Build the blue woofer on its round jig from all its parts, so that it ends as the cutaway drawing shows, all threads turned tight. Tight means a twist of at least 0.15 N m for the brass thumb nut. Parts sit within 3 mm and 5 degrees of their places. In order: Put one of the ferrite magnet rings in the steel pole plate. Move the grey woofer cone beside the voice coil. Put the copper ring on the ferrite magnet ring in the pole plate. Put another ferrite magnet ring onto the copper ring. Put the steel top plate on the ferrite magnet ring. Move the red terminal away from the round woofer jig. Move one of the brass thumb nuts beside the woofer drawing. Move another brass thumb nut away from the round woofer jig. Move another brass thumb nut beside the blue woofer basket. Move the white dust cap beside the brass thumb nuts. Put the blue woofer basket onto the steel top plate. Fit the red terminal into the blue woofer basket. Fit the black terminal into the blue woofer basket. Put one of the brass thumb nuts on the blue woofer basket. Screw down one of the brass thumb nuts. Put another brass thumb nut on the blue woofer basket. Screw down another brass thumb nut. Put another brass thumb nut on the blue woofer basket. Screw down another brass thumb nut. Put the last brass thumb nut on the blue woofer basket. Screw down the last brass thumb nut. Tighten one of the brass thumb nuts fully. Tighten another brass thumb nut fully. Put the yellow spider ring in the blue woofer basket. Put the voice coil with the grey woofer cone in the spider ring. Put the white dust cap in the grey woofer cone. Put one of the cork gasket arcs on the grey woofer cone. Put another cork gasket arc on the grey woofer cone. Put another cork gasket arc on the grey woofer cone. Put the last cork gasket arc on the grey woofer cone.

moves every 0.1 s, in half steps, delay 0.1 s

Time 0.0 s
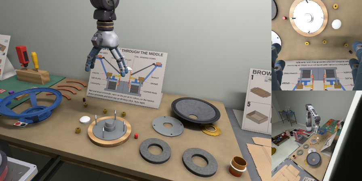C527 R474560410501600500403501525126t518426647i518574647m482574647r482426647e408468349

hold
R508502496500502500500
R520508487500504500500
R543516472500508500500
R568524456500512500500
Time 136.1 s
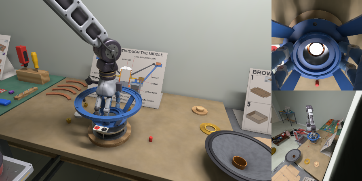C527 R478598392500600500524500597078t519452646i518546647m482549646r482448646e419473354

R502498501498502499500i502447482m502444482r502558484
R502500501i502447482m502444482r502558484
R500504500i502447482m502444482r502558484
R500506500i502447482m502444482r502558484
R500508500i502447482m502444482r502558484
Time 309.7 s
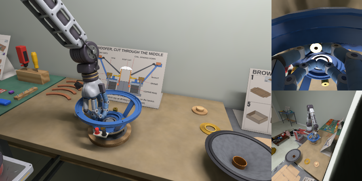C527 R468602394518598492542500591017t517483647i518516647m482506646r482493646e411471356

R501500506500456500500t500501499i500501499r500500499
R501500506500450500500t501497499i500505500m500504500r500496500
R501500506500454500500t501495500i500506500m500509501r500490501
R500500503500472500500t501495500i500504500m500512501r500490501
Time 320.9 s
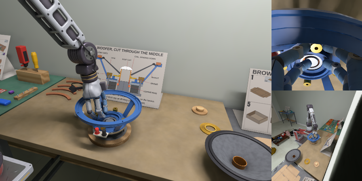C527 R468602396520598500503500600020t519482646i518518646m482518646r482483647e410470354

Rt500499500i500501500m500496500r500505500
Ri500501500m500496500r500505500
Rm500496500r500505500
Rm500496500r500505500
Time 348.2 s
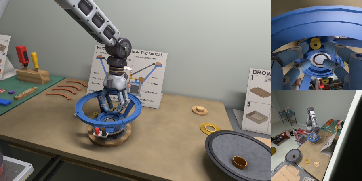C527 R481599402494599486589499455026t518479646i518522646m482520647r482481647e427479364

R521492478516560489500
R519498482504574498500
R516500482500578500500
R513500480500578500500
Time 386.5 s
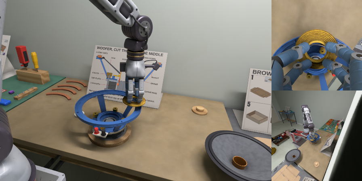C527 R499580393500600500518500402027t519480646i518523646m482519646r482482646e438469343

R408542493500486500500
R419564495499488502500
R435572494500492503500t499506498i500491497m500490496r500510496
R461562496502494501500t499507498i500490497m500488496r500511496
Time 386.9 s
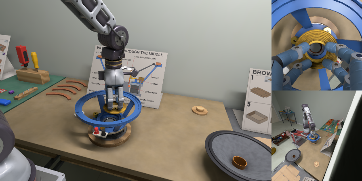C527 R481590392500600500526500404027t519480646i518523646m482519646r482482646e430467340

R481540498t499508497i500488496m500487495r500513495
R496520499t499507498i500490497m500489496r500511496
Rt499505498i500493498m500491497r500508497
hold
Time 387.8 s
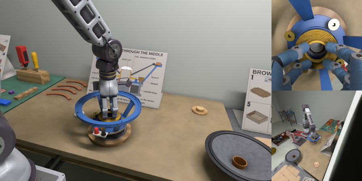C527 R478598391500600501528501404027t519480646i518523646m482519646r482482646e432468343

R500518500
R500514500
R500508500
hold
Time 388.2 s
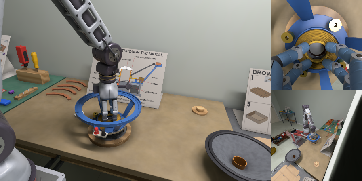C527 R478601391500600501528501404027t519480646i518523646m482519646r482482646e434469345

Rt499507498i500490497m500489496r500511496
Rt499508498i500489497m500488496r500512496
Rm500487496
Rt499504499i500493498m500493497r500507497
Rt499495500i500501499m500504499r500496499
Rt499490500i500507500m500511500r500488500
Rt499489501i500508501m500513501r500487501
Rt500490501i500507501
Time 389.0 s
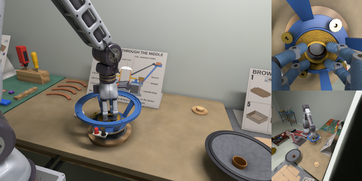C527 R478601392500600501528501404036t518473646i518526645m482524646r482476646e434469345

Rt500497501i500506501m500507501r500493501
Ri500505501m500506501
R500500500i500505501r500496500
R500488500t500501500
R500470500r500499500
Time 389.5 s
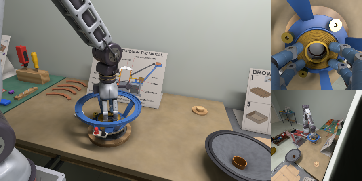C527 R478601392500600500528500404047t518468647i518531646m482532647r482468647e434469345

R500440500i500499500m500499500r500502500
R500420500i500498500m500498500
R500426500i500497500
R500448500m500498500
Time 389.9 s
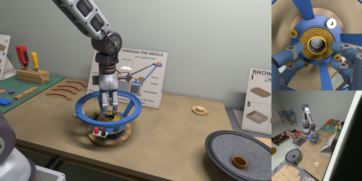C527 R478590391500600501528501404048t518469647i518533647m482533647r482468647e428467339

R500474500
hold
hold
hold
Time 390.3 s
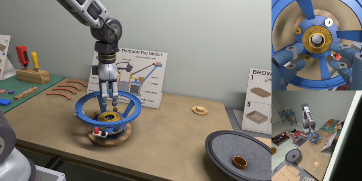C527 R478583391500600501528501404046t518469647i518531647m482531647r482469647e425466335

R516498495t500503500i500498500m500498500r500502500
R538496486t500506500i500494500m500494500r500505500
R568494473t500506500r500505500
R590492463m500495500r500505500
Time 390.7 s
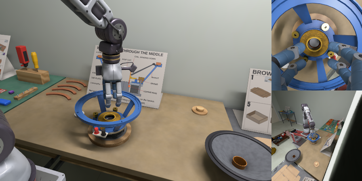C527 R483582390500600501528501404038t518473647i518528647m482528647r482472647e426466336

R601494458t500505499i500494499m500494499r500506499
R604498458498502499500t500501500i500499500m500499500r500502500
R610502457t500499500
R615504453
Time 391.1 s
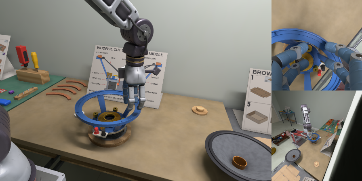C527 R504581381499600500527501404030t518477647i518523647m482523647r482476646e435468338

R619510451m500501500
R619516451
R618520453
R615522453498502499500
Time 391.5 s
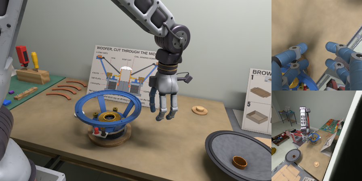C527 R529584371499600500527500404033t518475647i518524647m482524647r482476647e452473340

R618524453
R618524453
R618524453
R615524453
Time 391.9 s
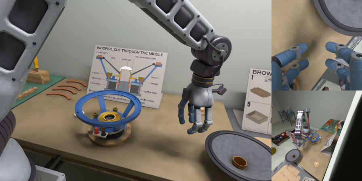C527 R553588362499600500526500404033t518475647i518524647m482525647r482476647e470482340

R615526453500502497500
R615530453
R608536456
R596542462
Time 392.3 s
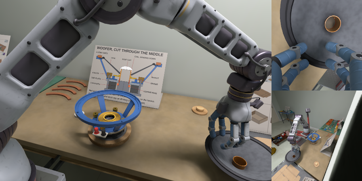C527 R577594352499600499526500403033t518475647i518524647m482525647r482476647e488496337

R565540473
R535536486
R512520497
hold
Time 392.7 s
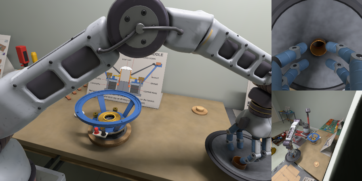C527 R589602347500600499526500403033t518475647i518524647m482525647r482476647e500510335

hold
hold
hold
R499516494
R499530492503500500500
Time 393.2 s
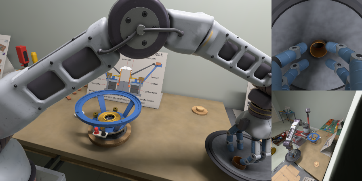C527 R589602348500600499526499403033t518475647i518524647m482525647r482476647e500510336

R500536493
R500528497
R500518500
hold
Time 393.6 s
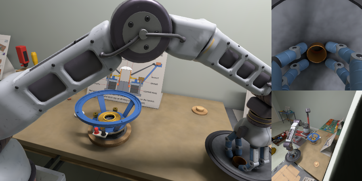C527 R589608346500600501526501403032t518476646i518524647m482524646r482476647e502512335

hold
Rt500500501i500499500m500499500r500501500
Rt500504500i500495500m500496500r500504500
Rr500505500
R500508500t500504500i500495500m500501500
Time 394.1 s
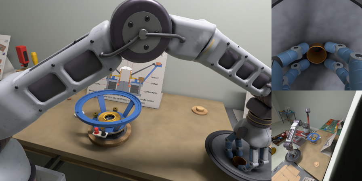C527 R589608346501600501526501403025t518480646i518521646m482522646r482478646e502512335

Rt500499500i500496500r500505500
Rt501500500i500499500m500499500r500501500
R498508499t500503499i500494498m500493499r500506498
Rt500507498i500489496m500488497r500510496
Rt500508497i500487495m500488496r500513495
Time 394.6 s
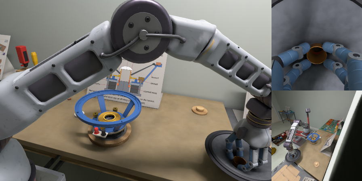C527 R589609346501600501526501403021t518481646i518518646m482520646r482481646e502512335

Rm500490497r500512496
Rt500507498
R500504500i500489496
hold
R500502500
R500498500
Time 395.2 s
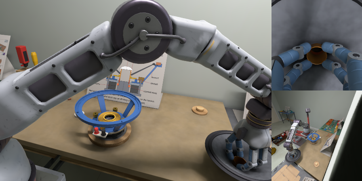C527 R589609346501600501526501403018t519483645i518517646m482518645r482482646e502512335

R500496500
R500492500t500505498i500491497m500493497r500509497
R500486500t500504499i500493498m500495499r500507498
R500484500
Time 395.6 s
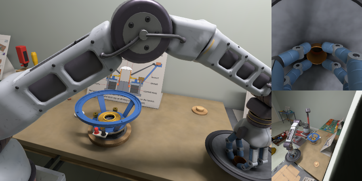C527 R589608346500600501526501403019t519482646i518517646m482518645r482482646e502512335

R500482500
R500480500i500492497m500493497
R500484500t500506498i500490497m500492497r500509497
Ri500489496m500491497r500511497
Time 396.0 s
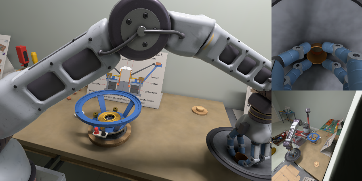C527 R589604346500600501526500403019t519482646i518517646m482518646r482482646e501511335

Rt499507497i500488496r500511496
hold
hold
R490496503m501491497
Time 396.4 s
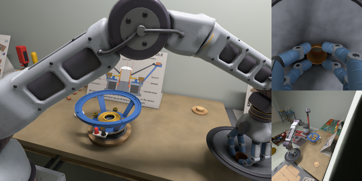C527 R589604347500600501526500403018t518483645i518517646m482518646r482482646e501511335

R480490507
R460480517
R441474526
R423464533
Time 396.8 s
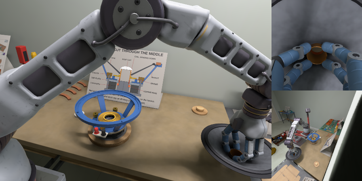C527 R583601349500600501526500403018t518483645i518517646m482518646r482482646e497506335

R415462534
R410458537
R408458539
R408458539
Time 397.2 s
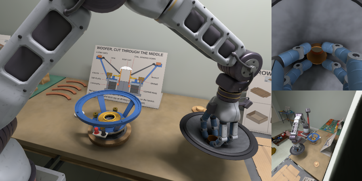C527 R566593356501600501526500403018t518483645i518517646m482518646r482482646e484492338

R410460537
R410458537502498501500
R410458537
R410458537
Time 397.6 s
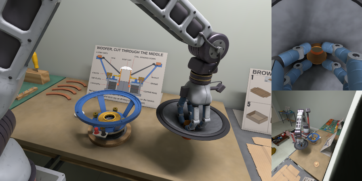C527 R546585364501600501526501404018t518483645i518517646m482518646r482483646e467480339

R408460539
R408460539
R408460539
R408462539
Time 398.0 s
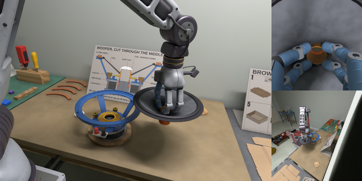C527 R527576372501600501526501404018t518483645i518517646m482518646r482483646e451472338

R408466539
R406478539502498501500
R404490541
R407506538
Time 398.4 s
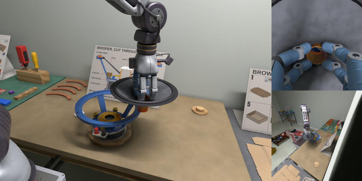C527 R507571380501600502527501404018t518483645i518517646m482518646r482483646e435467336

R412518537
R416536535
R420552533
R428556529
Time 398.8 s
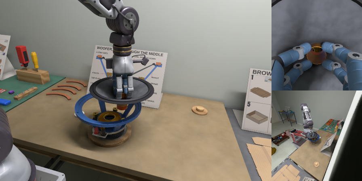C527 R489576387501600502527501404018t518483645i518517646m482518646r482483646e427466334

R439552525
R464542515
R484530508
R496516502t500505498i501491496m501493497r501508497
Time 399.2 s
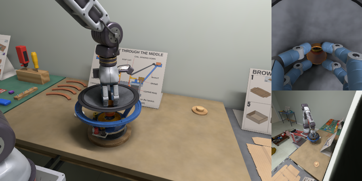C527 R479586391501600502527501404018t518483645i518517646m482518646r482483646e426466336

Rt500504499i501493497m501495498r501506498
Ri501493497m501495498r501506498
Ri501493498m501495499r501507498
Ri501492498m501495499r501507498
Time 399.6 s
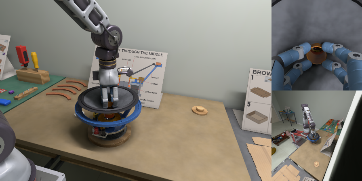C527 R478588392501600502527502404019t519482646i518517646m482518645r482482646e427466337

R500502500502500501500
hold
R500506500502500501500i501492497m501494498r501507498
R500510500
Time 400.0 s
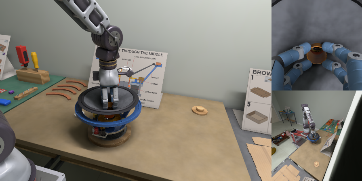C527 R478588392500600503527503404019t519482646i518517646m482518646r482482646e427466337

R500514500t499505498i501491496m501493497r501508497
R500514500t499506498i501490496m501492497r501510497
R500514500t500507497i501489496m501491497r501511496
R500512500i501489496m501491497r501511496
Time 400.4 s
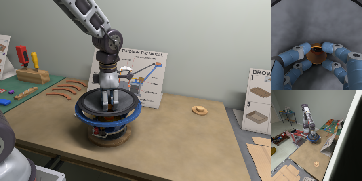C527 R478591391500600503527503404018t518482646i518517645m482517645r482482646e428467338

Ri501489496m501491497r501511496
R500502500i501489496m501491497r501511496
Ri501489496m501491497r501511496
Ri501489496m501491497r501511496
Ri501489496m501491497r501511496
R500504500i501489496m501491497r501511496
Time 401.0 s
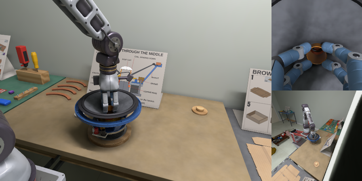C527 R478592392500600503527503404018t519483645i518517645m482517645r482482646e429467339

R500510500i501489496m501491497r501511496
R500514500i501489496m501491497r501511496
R500514500i502489496m502491497r502511496
R500512500i502489496m502491497r502511496
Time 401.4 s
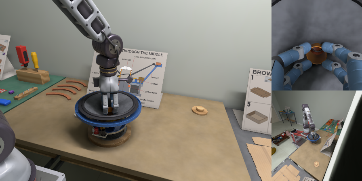C527 R479594392500600503527503404018t519483645i518517645m482517645r482482646e430467340

R498510499i502489496m502491497r502511496
R498506499t499507498i502489496m502491497r502511496
Ri502489496m502491497r502511496
Ri502489496m502491497r502511496
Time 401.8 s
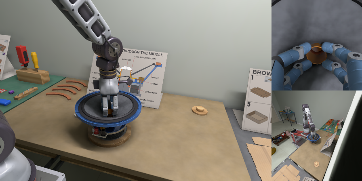C527 R478596391500600503527503404018t519483645i518517645m482517645r482483646e431467341

Ri502489496m502491497r502511496
R500500500i502489496m502491497r502511496
R500504500i502489496m502491497r502511496
R500510500i502489496m502491497r502511496
Ri502489496m502491497r502511496
Ri502489496m502491497r502511496
